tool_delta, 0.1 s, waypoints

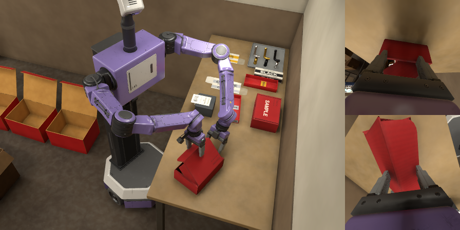R 143 1282 931, 10 99 -10, -74 14 66, 70. L 244 1357 1002, -28 91 -32, 74 -1 -68, 79. Base. Camera 1440, 2 74 67, 100 -2 0

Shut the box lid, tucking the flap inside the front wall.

R499496532518499500501 L505499509501502499501 B500500501
